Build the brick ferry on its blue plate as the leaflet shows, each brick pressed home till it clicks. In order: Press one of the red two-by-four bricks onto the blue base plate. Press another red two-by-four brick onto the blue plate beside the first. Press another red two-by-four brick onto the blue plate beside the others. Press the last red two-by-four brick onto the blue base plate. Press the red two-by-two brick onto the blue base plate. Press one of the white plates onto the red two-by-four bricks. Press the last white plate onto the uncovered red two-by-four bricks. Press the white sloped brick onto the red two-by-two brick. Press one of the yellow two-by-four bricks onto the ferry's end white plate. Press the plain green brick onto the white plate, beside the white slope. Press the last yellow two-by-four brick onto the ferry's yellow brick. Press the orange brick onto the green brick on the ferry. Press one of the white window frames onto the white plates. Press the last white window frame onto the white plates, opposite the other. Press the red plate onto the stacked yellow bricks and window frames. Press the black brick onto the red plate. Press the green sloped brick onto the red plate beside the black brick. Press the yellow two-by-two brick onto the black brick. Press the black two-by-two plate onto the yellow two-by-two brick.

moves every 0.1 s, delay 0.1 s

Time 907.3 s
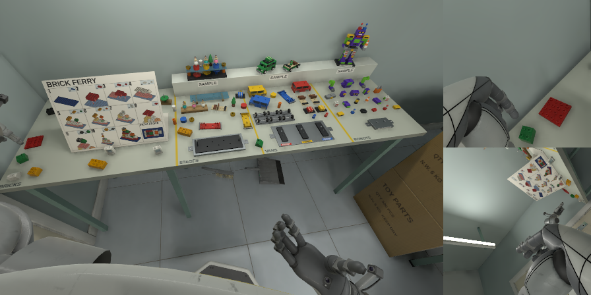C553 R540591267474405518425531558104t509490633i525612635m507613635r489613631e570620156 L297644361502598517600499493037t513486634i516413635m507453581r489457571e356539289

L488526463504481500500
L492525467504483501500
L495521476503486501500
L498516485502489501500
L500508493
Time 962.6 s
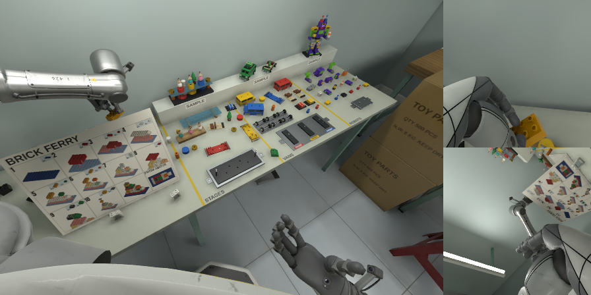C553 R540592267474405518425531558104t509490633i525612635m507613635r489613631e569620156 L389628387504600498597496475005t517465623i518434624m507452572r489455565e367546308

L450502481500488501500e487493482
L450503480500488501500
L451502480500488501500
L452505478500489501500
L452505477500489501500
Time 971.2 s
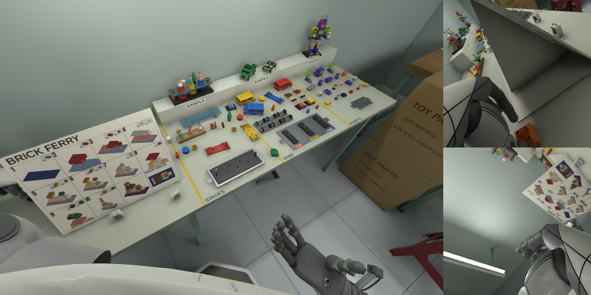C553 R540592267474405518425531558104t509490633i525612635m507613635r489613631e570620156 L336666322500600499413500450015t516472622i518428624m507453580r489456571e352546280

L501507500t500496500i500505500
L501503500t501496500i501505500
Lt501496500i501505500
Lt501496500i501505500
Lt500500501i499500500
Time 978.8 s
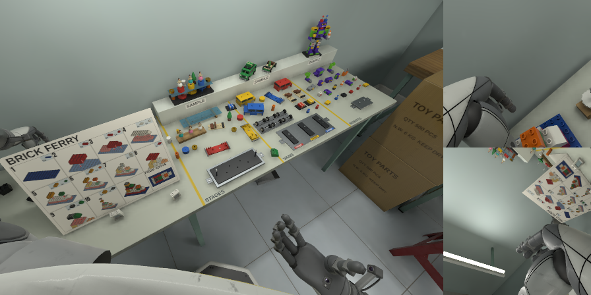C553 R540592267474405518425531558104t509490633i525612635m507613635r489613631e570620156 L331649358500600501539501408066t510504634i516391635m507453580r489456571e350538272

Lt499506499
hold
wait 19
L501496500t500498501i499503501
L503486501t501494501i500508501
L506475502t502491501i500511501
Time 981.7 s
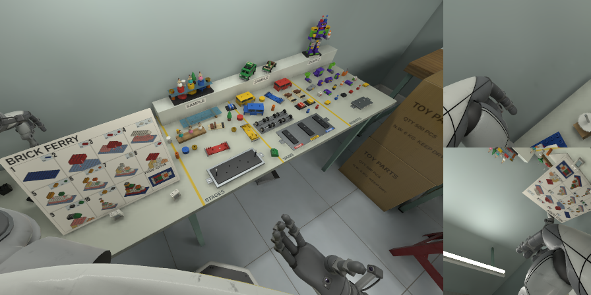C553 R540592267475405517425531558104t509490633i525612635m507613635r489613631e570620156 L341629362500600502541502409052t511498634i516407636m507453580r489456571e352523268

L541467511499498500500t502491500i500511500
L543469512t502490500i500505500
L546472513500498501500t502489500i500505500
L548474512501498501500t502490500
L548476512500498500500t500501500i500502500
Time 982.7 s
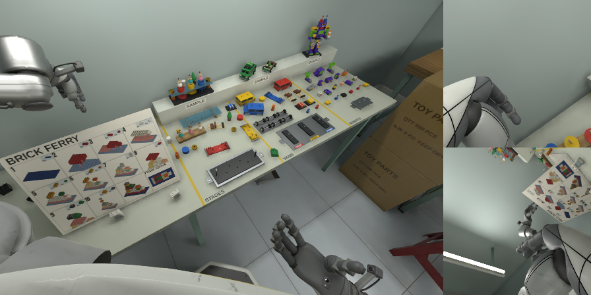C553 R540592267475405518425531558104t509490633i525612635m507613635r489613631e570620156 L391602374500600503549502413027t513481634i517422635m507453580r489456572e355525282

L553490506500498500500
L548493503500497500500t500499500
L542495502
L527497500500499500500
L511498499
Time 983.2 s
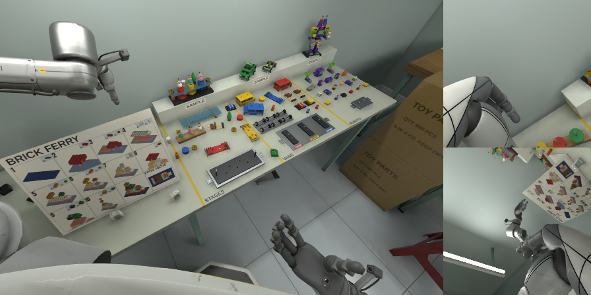C553 R540592267475405518425531558104t509490633i525612635m507613635r489613631e569620156 L416599377500600503552503415024t514478634i516421636m507453580r489456572e362529298

L502499498
hold
hold
hold
B498500500
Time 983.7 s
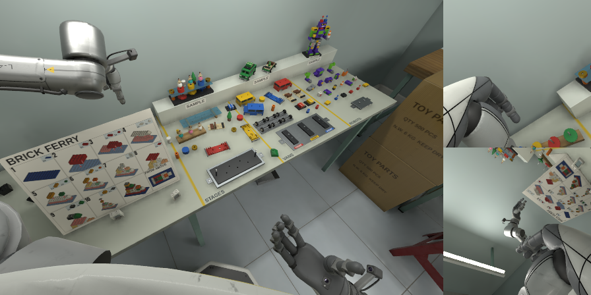C553 R540592267474405518425531558104t509490633i525612635m507613635r489613631e569620156 L417599377500600503553503415024t514478634i516421636m507453580r489456572e362530299

B488502500
B473505501
B460508502
B453510502
B454509502
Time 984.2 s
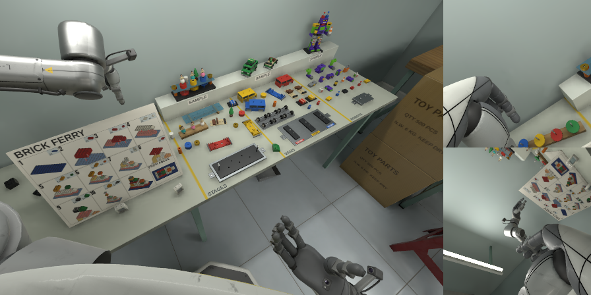C553 R540592265475405518425531558104t509490633i525612635m507613635r489613631e568619153 L416599376499600502553502415024t514478634i516421636m507453580r489456572e361529295

B461507501
B475505501
hold
hold
hold
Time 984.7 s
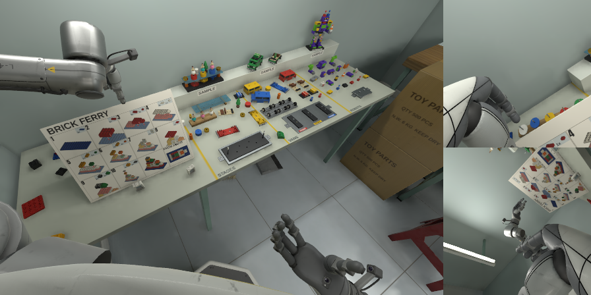C552 R540592268474405517425531559104t509490633i525612635m507613635r489613631e570620158 L417598378500600503553503415024t514478634i516421636m507453580r489456572e363530301

hold
hold
hold
hold
hold
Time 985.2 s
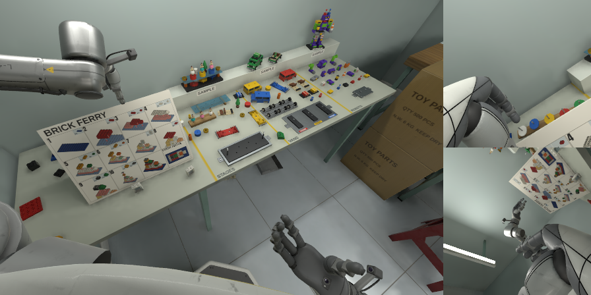C553 R540592267474405517425531559104t509490633i525612635m507613635r489613631e569620156 L417598377500600503553503415024t514478634i516421636m507453580r489456572e362530299

L518500500500499500500
L535500498500498500500
L547503496500497500500
L551507494500497500500
L551512491500496500500e532514539
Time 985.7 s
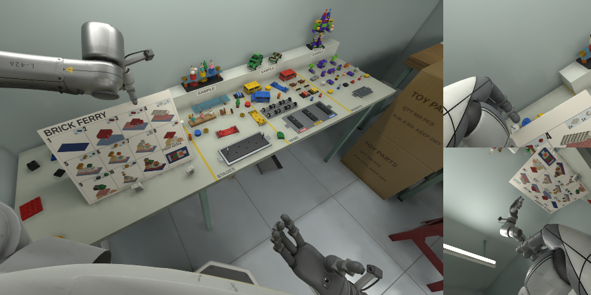C553 R540592267475405518425531558104t509490633i525612635m507613635r489613631e569620156 L432600376500600503555502417024t514478634i516421636m507453580r489456572e371535312

L549517488499496500500e534515537
L545522484499496500500e534520533
L541526481499496500500e533524529
L536531478499497500500e531526525
L530535476500497500500e530530520
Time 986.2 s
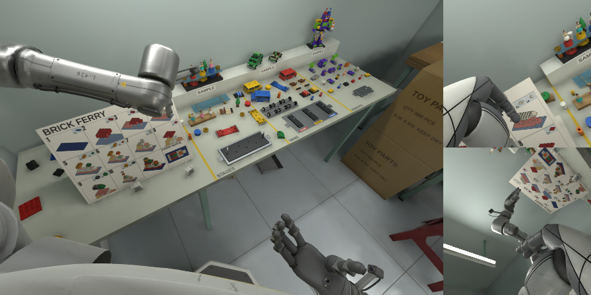C553 R540591267475405517425531558104t509490633i525612635m507613635r489613631e569620155 L456611369500600502562502421024t514478634i516421636m507453580r489456572e389545329

L523540474500496500500e523531514
L518542473499497500500
L513543473499497500500
L508544475499497499500
L504544478499498499500e509531498
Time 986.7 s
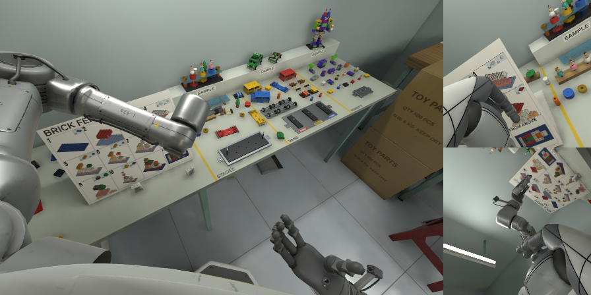C553 R540592267475405518425531558104t509490633i525612635m507613635r489613631e569620156 L467635355499600501567501425024t514478634i516421636m507453580r489456572e399565334

L501541481499498500500
L500535488
L499527494500499500500
L499514497
hold
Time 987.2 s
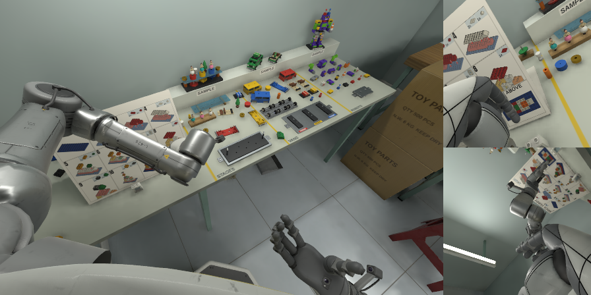C553 R540592267475405518425531558104t509490633i525612635m507613635r489613631e569620156 L467654348499600500569500427024t514478634i516421636m507453580r489456572e402577332

L500500499
hold
L500501499t501497500i500503500
L499510499t501494500i500506500
L498521499500500499500i500506500
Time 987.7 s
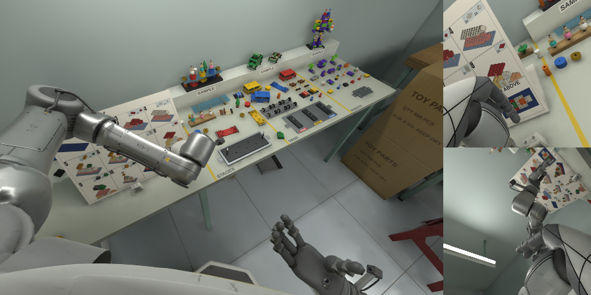C553 R540592267475405518425531558104t509490633i525612635m507613635r489613631e569620156 L467657348499600500569500427021t514475634i516424636m507453580r489456572e402578331

L499523499t501495500i500506500e502510497
L499519499t501495500i500506500
L500510499t501495500i500506500
Lt501495500i500507500
Lt501495500i501507500
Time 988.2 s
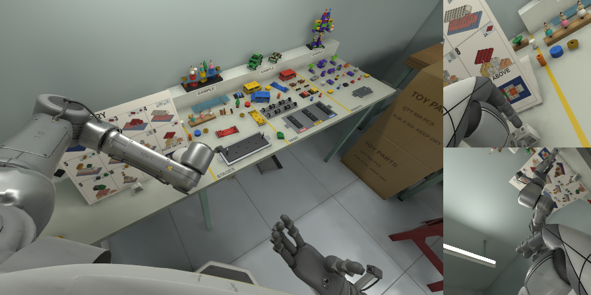C553 R540592267475405518425531558104t509490633i525612635m507613635r489613631e569620156 L467665348500600500569500427008t516467634i517433636m507453580r489456572e403582330

Lt501495500i501507500
Lt501495500i501507500
Lt501487496i502515495m500500499r500500498
Lt503474489i505527487m500500497r500500497
Lt505463481i508537478m500500496r500500497
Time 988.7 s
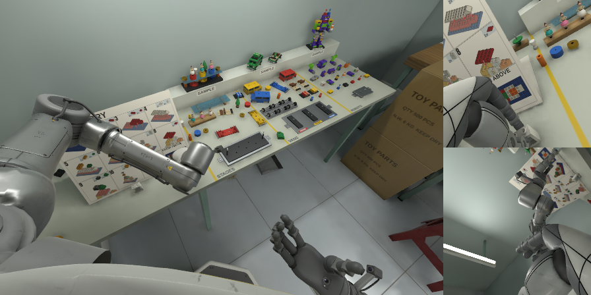C553 R540592267475405518425531558104t509490633i525612635m507613635r489613631e569620156 L467665348500600500569500427003t516465635i517439636m507453579r489456570e403582330

Lt504463482i507535480r500500497
Lt505462482i508536480m500500497r500500497
Lt505463483m500500497r500500497
Lt504463482m500500497r500500497
Lt505462482m500500497r500499497
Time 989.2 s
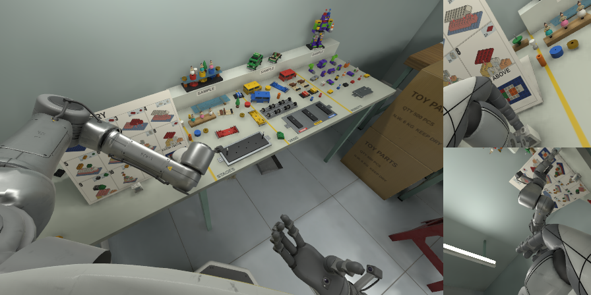C553 R540592267475405518425531558104t509490633i525612635m507613635r489613631e569620156 L467665348500600500569500427002t516464634i517439636m507453574r489456565e403582330

Lt505462482m500500497r500499497
L499499499t505463482m500500497r500499497
L499500498t505462482m500500497r500499497
L499500498t505462482m500499497
Lt505463483r500499499
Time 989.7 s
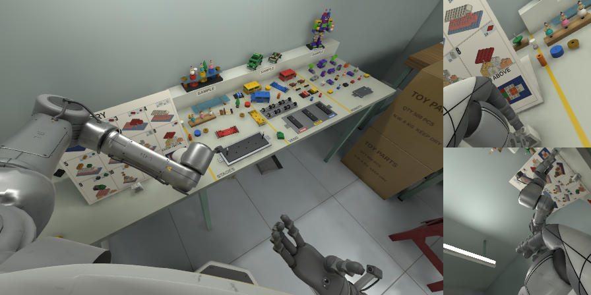C553 R540592267475405518425531558104t509490633i525612635m507613635r489613631e569620156 L466665348500600500569500427002t516464634i517439636m507453570r489454561e403582330

Lt505463483
Lt505462482
L500493499t505462482
L500483499t505462482
L499471501500501500500t505463482
L497461504500502500500t505463482e491474505
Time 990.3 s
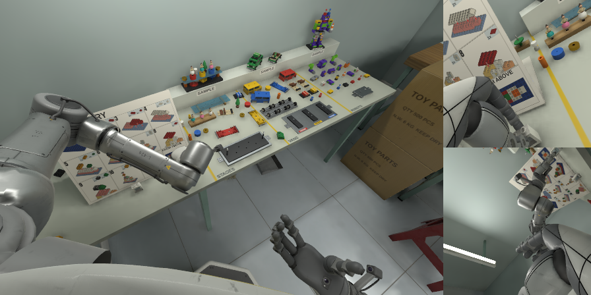C553 R540592267475405518425531558104t509490633i525612635m507613635r489613631e569620156 L466660348500600500569500427002t516464634i517439636m507452568r489454561e401579330

L494455507500504501500t505463482e488466505
L490452511501505501500t505463483e484462502
L486452514500505500500t505463483e479461497
L482453515500505500500t505463483e475461492
L478454516500505501500t505463482e474462488
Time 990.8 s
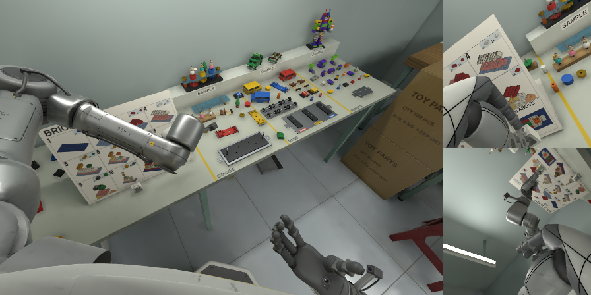C553 R540592267475405517425531558104t509490633i525612635m507613635r489613631e569620156 L461635354500600500563500422002t516464634i517439636m507452568r489454561e391558330

L476456518501506501500t505463482e473461484
L473459519501506500500t505463482
L470462519500505500500t505463483
L466465518500505500500t505463483
L463467518501506500500t505463483
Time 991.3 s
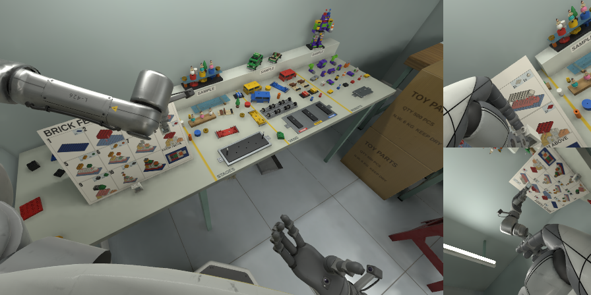C553 R540592267474405518425531558104t509490633i525612635m507613635r489613631e569620156 L448615363500600501555501416002t516464634i517439636m507452568r489454561e378543321

L461471518501505500500t505463483
L459474518501505500500t505463483
L456479517501505500500t505463483e479480465
L453483516501505500500t505463483
L452487514501504500500t505463483
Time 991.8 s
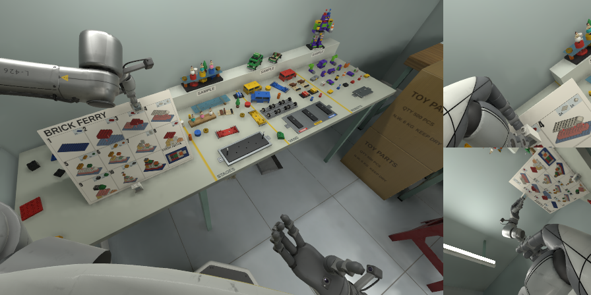C553 R540592267474405518425531558104t509490633i525612635m507613635r489613631e569620156 L423600375500600502545501411002t516464634i517439636m507452568r489454561e362528298

L451491513500504500500t505463483
L451496512500503501500t505463483
L450500511501503501500t505463483
L450504510501503500500t505463483
L451507508501502500500t505463483
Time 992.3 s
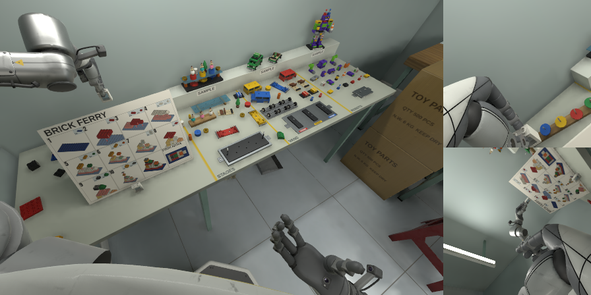C553 R540592267474405518425531558104t509490633i525612635m507613635r489613631e569620156 L395598382500600501538501408002t516464634i517439636m507452568r489454561e356525284

L451511506500502500500t505463483
L451515505500502500500t505463483
L452517504t505463483
L454520503500501501500t505463483
L455522503t505463483
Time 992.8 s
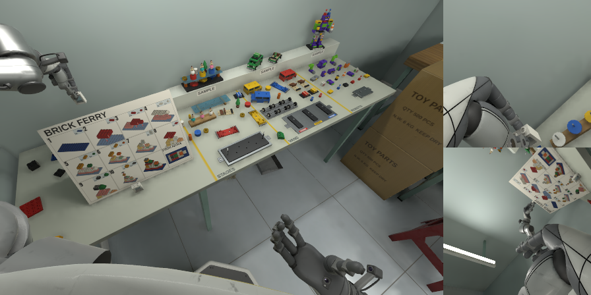C553 R540592267474405518425531558104t509490633i525612635m507613635r489613631e570620156 L368606386501600501535500406002t516464634i517439636m507452568r489454561e355526280

L456525502500501500500t505463483
L458528500t505463483e501508508
L459530500t505463483e502509510
L461532500t505463483
L464535498500500501500t505463483
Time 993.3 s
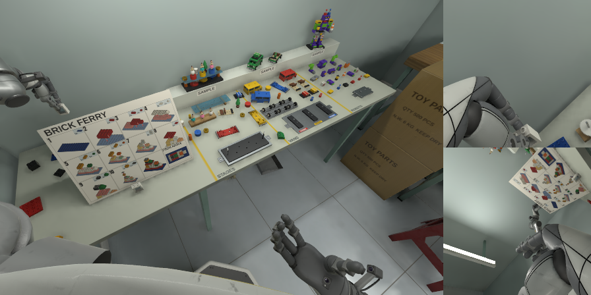C553 R540592267474405518425531558104t509490633i525612635m507613635r489613631e570620156 L344621387501600500534500406002t516464634i517439636m507452568r489454561e355531285

L468537498t505463483
L473538498t505463483
L481535498500500500500t505463483
L491530498t505463483
L497520499t505463483
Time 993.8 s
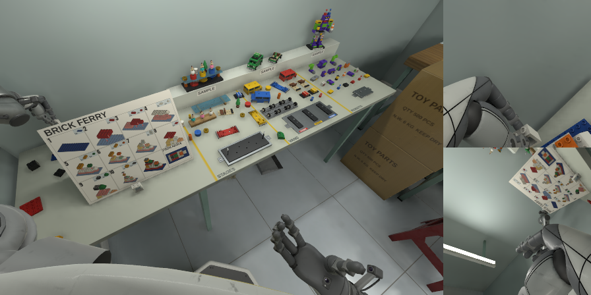C553 R540592267474405518425531558104t509490633i525612635m507613635r489613631e570620156 L330640387501600499533499406002t516464634i517439636m507452568r489454561e357541291

L500508499t505463483
Lt505463483
Lt505463483
Lt505463483
Lt505463483
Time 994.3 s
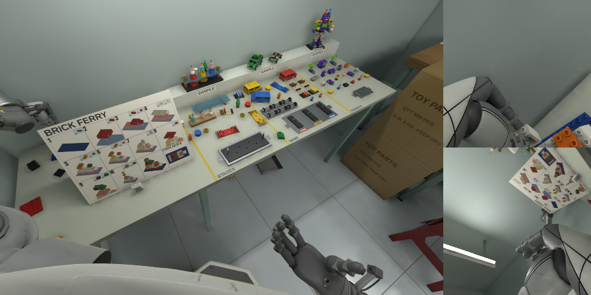C553 R540592267474405518425531558104t509490633i525612635m507613635r489613631e570620156 L329645387501600499533499406002t516464634i517439636m507452568r489454561e357545293

Lt505463483
L502498499t505463483
Lt505463483
Lt505463483
Lt505463483
Lt504463483
L501499498t504463483
L501502498502498502500t504463483
L501506498503497502500t504463483
